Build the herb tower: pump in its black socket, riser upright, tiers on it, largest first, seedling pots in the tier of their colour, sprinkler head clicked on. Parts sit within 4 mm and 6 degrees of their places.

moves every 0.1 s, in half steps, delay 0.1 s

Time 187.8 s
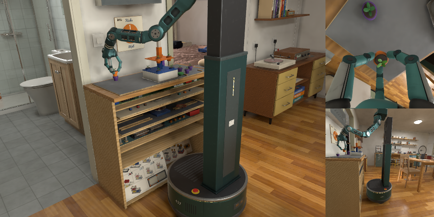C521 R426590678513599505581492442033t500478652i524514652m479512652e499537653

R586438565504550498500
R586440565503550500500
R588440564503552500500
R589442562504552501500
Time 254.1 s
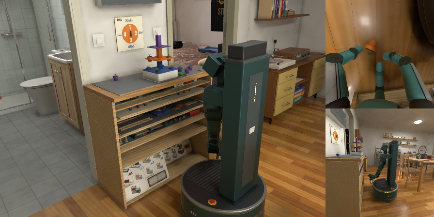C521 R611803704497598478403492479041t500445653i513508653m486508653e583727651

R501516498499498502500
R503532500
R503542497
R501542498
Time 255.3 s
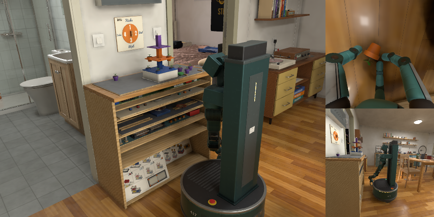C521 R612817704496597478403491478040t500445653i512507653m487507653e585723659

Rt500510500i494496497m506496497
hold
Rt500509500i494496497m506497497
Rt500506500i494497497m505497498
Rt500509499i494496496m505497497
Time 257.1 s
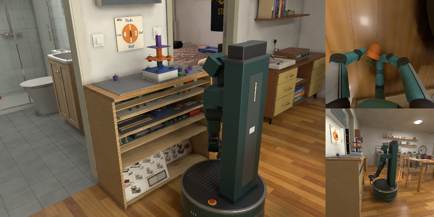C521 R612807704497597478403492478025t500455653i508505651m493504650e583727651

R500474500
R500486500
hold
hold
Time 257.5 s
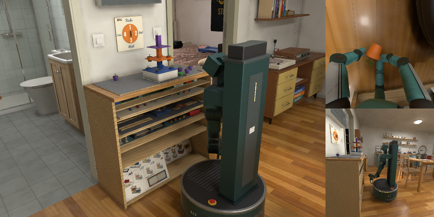C521 R612802704496597478403491478025t500455653i508505651m493504650e583727650

hold
R500498500
R500494500
R501488498e500488497
R500480500e500478497
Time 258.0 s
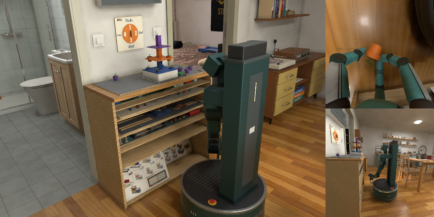C521 R612801704496597478403491478025t500455653i508505651m493504650e583727650

R500474500e500470500
R500468500e500466500
R500460500e501460498
R500454500e500458497
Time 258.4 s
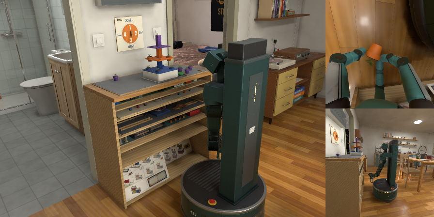C521 R612795704496597478403491478025t500455653i508505651m493504650e583722650

R500450500e498458496
R500450500e500458497
R500452500e500458497
R500456500e500458497
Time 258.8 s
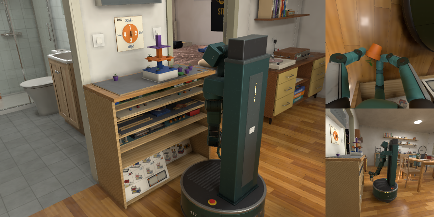C521 R612785704496597478403491478025t500455653i508505651m493504650e583713650

R500458500e500458500
R500458500e500458500
R500460500e500458500
R500460500e500458500
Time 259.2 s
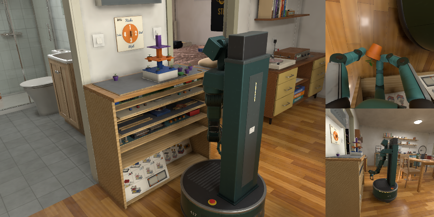C521 R612775704496597478403491478025t500455653i508505651m493504650e583703650

R500460500e500458500
R500456500e500458500
R500458500e500458500
R500460500e500458500
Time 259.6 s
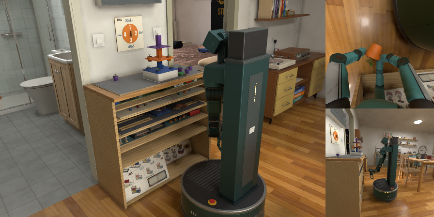C521 R612766704496597478403491478025t500455653i508505651m493504650e583694650

R500460500e500458500
R500458500e500458500
R500458500e500458500
R500458500e500458500
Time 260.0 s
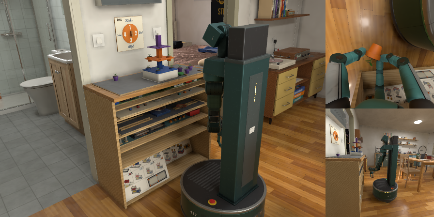C521 R612758704496597478403491478025t500455653i508505651m493504650e583685650

R500458500e500458500
R500458500e500458500
R500460500e500458500
R500460500e500458500
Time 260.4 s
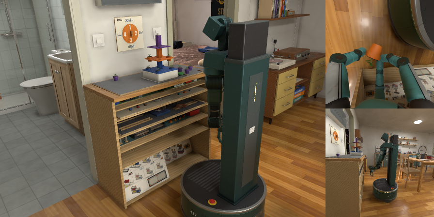C521 R612749704496597478403491478025t500455653i508505651m493504650e583677650

R500458500e500458500
R500454500e500458497
R500456500e500458497
R500458500e500458500
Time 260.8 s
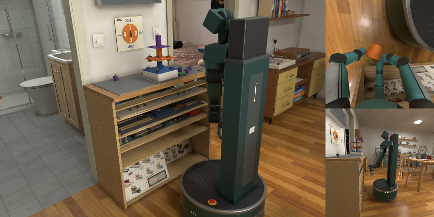C521 R612740704496597478403491478025t500455653i508505651m493504650e583668649

R500460500e500458500
R500460500e500458500
R500458500e500458500
R500460500e500458500
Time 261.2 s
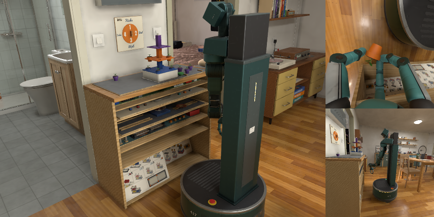C521 R612732703496597478403491478025t500455653i508505651m493504650e583659650

R500458500e500458500
R500458500e500458500
R500458500e500458500
R500456500e500458500
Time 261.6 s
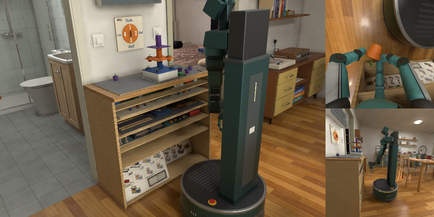C521 R612724704496597478403491478025t500455653i508505651m493504650e583653650

R500458500e500458500
R500460500e500458500
R500458500e500458500
R500456500e500458500
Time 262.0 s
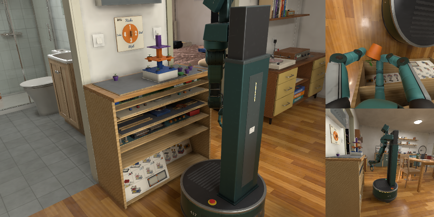C521 R612714703496597478403491478025t500455653i508505651m493504650e583642650

R500458500e500458500
R500460500e500458500
R500462500e500458500
R500468500e502456501
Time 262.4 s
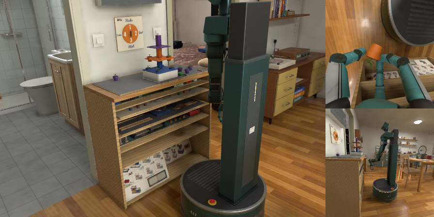C521 R612706704496597478403491478025t500455653i508505651m493504650e583633650

R500476500e500462503
R500482500e500476500
R500488500e498490499
Re500498497
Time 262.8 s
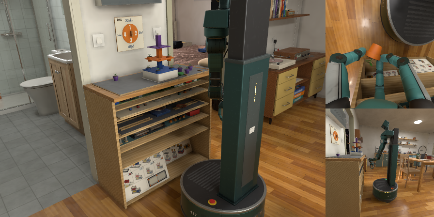C521 R612702704496597478403491478025t500455653i508505651m493504650e583628650

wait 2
R500498500
R500494500e500494500
R500488500e500488500
R500480500e500480500
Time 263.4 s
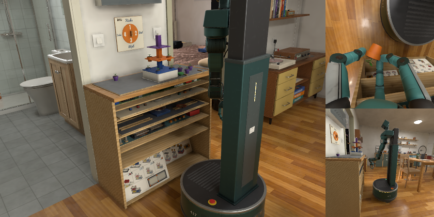C521 R612701704496597478403491478025t500455653i508505651m493504650e583627650

R500472500e500472500
R500464500e500464500
R500458500e498460499
R500454500e500458497
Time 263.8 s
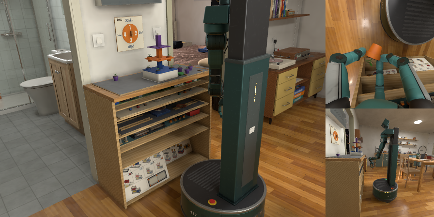C521 R612695704496597478403491478025t500455653i508505651m493504650e583620650

R500448500e498458496
R500450500e500458497
R500454500e500458497
R500456500e500458497
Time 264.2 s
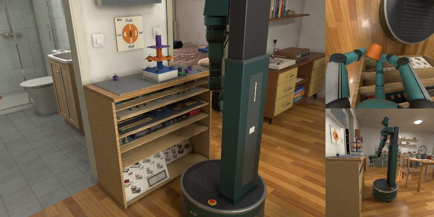C521 R612685704496597478403491478025t500455653i508505651m493504650e583611650

R500458500e500458500
R500458500e500458500
R500458500e500458500
R500458500e500458500
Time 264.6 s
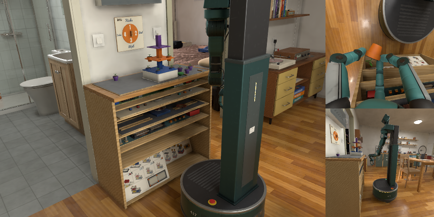C521 R612676704496597478403491478025t500455653i508505651m493504650e583603650

R500460500e500458500
R500460500e500458500
R499456502e498458499
R500456500e498458499
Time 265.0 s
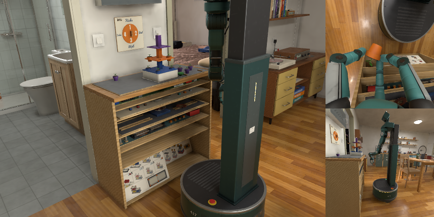C521 R612669704496597478403491478025t500455653i508505651m493504650e583596650

R500458500e498458499
R500460500e500458500
R500458500e500458500
R500458500e500458500
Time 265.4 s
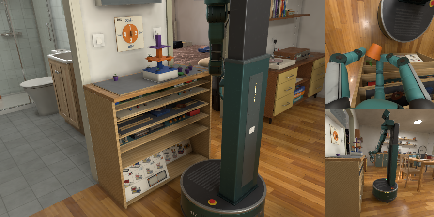C521 R612659704496597478403491478025t500455653i508505651m493504650e583585650

R500460500e500458497
R500460500e500458500
R500458500e500458500
R500458500e500458500
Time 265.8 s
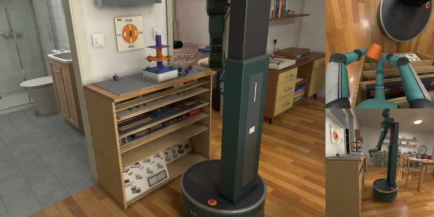C521 R612651704496597478403491478025t500455653i508505651m493504650e583579650

R500456500e500458497
R500458500e500458497
R500460500e500458500
R500460500e500458500
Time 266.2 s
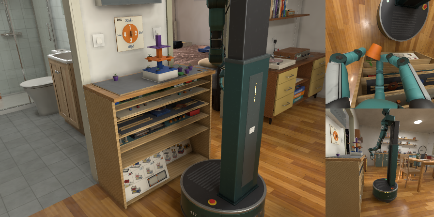C521 R612642704496597478403491478025t500455653i508505651m493504650e583568650

R500456500e498458499
R500458500e498458499
R500460500e500458500
R500458500e500458500
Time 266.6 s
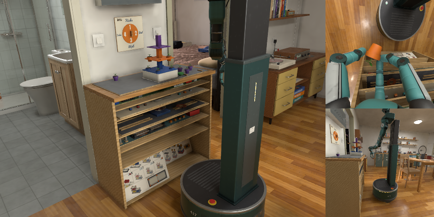C521 R612633704496597478403491478025t500455653i508505651m493504650e583559650

R500458500e500458500
R500456500e500458497
R500458500e498458499
R500460500e500458500
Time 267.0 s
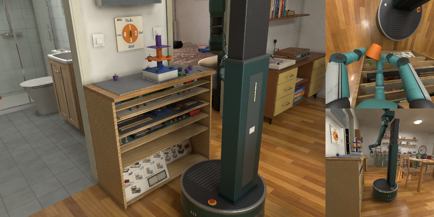C521 R612624704496597478403491478025t500455653i508505651m493504650e583551650

R498460499e500458500
R500458500e500458500
R500464500e500458500
R500472500e500458503
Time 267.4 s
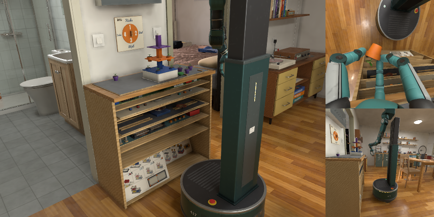C521 R612616704496597478403491478025t500455653i508505651m493504650e583542650

R500480500e502470501
R500488500e500484500
R500494500
hold
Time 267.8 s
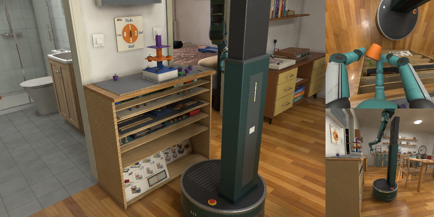C521 R612613704496597478403491478025t500455653i508505651m493504650e583538650

hold
R497498500
R483490498504500498500
R466480497508500494500
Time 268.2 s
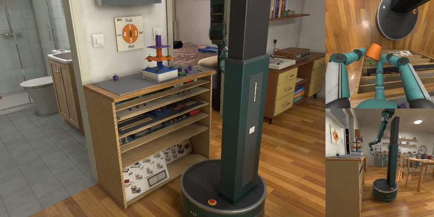C521 R611612704497598479403492478025t500455653i508505651m493504650e582538649

R446468492514502491500
R428458488518502489500
R414448483521502489500
R404442479525502490500
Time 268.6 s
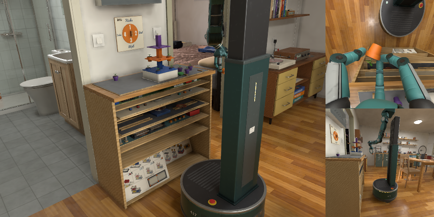C521 R597604702504599491402502478025t500455653i508505651m493504650e576542638

R397444478529500491500
R392448474531500495500
R390456470533498499500
R389462469533496505500
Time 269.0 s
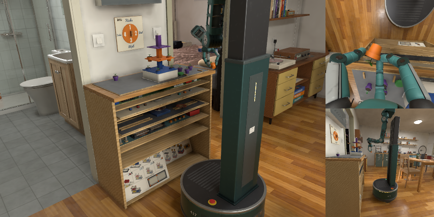C521 R575593697509599513403512480025t500455653i508505651m494504650e573545624

R390468467533494508500
R389470466532494509500
R390474464532492512500
R390476464533492513500
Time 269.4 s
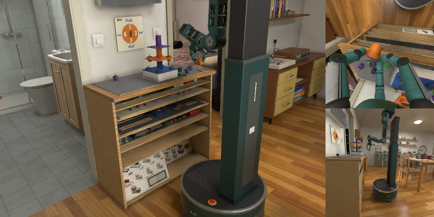C521 R553586691503593536403511478025t500455653i508505651m494504650e576545616

R393478461534490516500
R391476460534488519500
R393476459532488521500
R393474459532488521500
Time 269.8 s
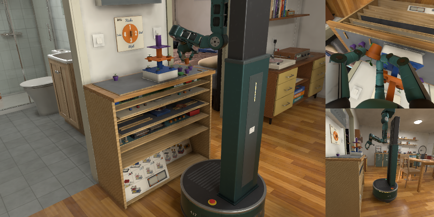C521 R531581683489581558404506474025t500455653i509505651m494504650e578545615

R393474459533488523500
R394474457533486523500
R397472460534488522500
R404474466532490521500
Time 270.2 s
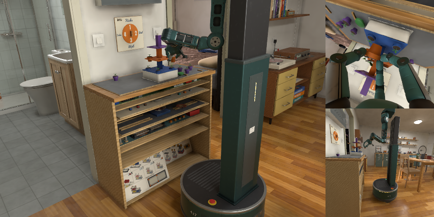C521 R511575676474565572406499467025t500455653i509505651m494504650e575545617

R420480494525492517500
R438486522518496510500
R460492539509498505500
R477498538
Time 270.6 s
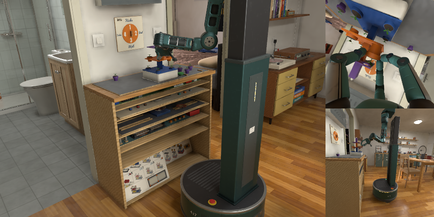C521 R495571677466548581407496463024t500456653i509505651m494504650e564544618

R491500522
hold
R500500500
R500500500
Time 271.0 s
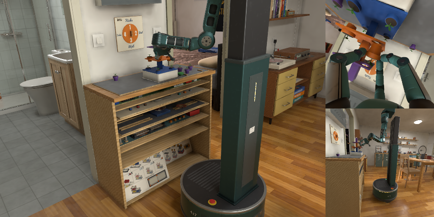C521 R493571680465548580407496463024t500456653i509505651m494504650e563544618

hold
hold
R499500507502500501500
R495500514
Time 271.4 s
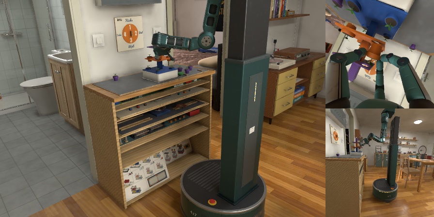C521 R493571680465548580407496463024t500456653i509505651m494504650e562544618

R493500520502500504500
R491502522
R494504519500500503500
R494506516
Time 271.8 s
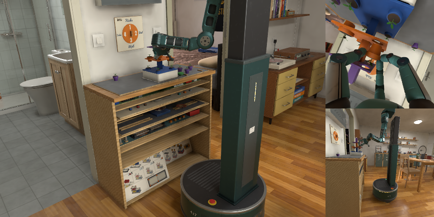C521 R492571685464547581408494462024t500456653i509505651m494504650e561544619

R496506510502500501500
R500508506
R502510501
R500514500
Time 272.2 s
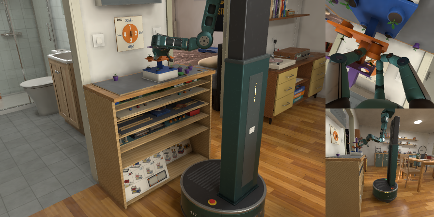C521 R491573687464546581408494462024t500456653i509505651m494504650e561544620

R500514500
R500512500
R500510500
hold
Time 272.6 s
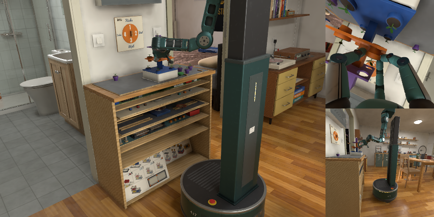C521 R491575687464546581408494462024t500456653i509505651m494504650e561544620

hold
R500500500
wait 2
Rt500489501i503502500m495503502
hold
Rt500489500m495503502
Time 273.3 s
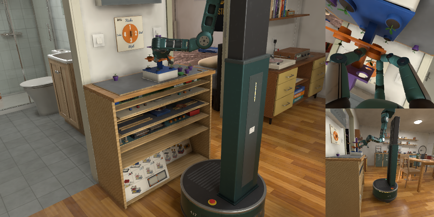C521 R491576687464546581408494462029t500451653i510506651m493504650e560544620

Rt500492499m498501501
Rt500497499i500500501m500500501
Rt500500499i499499501m501499501
Rt500502500
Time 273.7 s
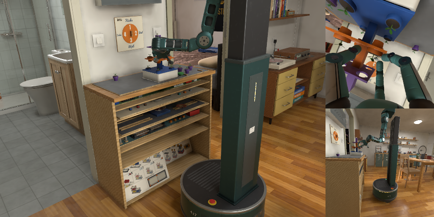C521 R491576687464546581408494462039t500442653i512507651m489506652e560544620

hold
Rt500501500m501499500
hold
hold
R500498494
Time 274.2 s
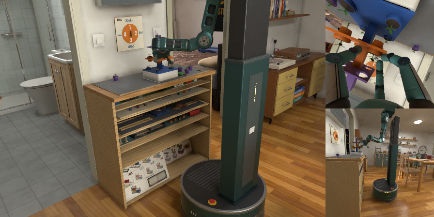C521 R491576686464546581408494462036t500444653i511506652m491505652e560544620

R501494487
R507490474
R515486462
R520484453
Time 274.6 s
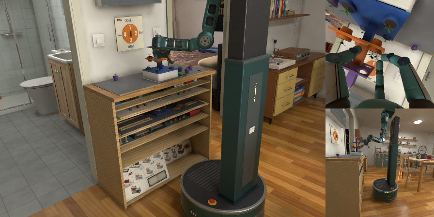C521 R493574682464546581408494462036t500444652i511506652m491505652e563544619

R521484452i500500501
R519486461
R512490471
R506494484
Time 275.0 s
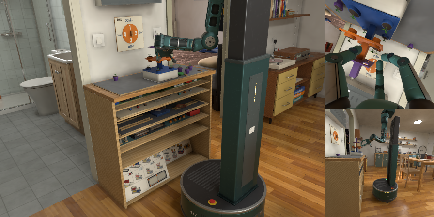C521 R496571673464546581408494462036t500444652i511506653m491505652e567545617

hold
hold
hold
R519504509495500496500t500517500i523513500m475514500
R541508520492500491500t500514500i526515500m472516500
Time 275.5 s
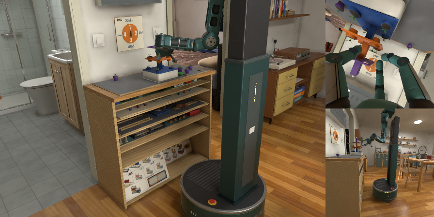C521 R497571673464546581408494462036t500445653i511506653m491505652e568545617

R563512534488500487500t500510500
R577512546483500483500
R590512558480502480500
R596510566479502479500
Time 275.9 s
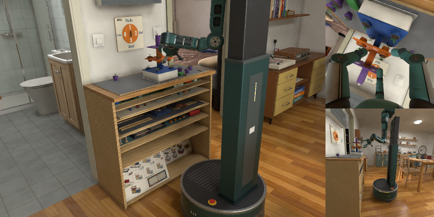C521 R511574680469558575407500462067t500457653i536521653m464521653e577545616

R593510573477502477500
R584512580476502476500
R567516588473500476500
R547518595471494475500
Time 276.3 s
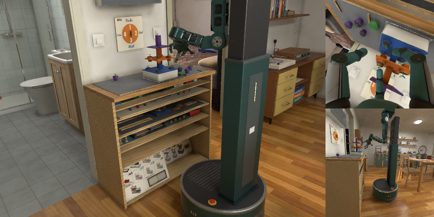C521 R529577695480574564408508463068t500457653i537521653m463521652e577545615

R526518603467488474500
R511518608464484474500
R499514611462478477500
R493512608460474478500
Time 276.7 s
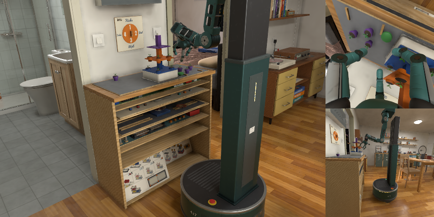C521 R535581716490590543414513451068t500457653i537521653m463521652e563542634

R490506603462472480500
R491502598462472483500
R495498584467472487500
R497496570472474489500
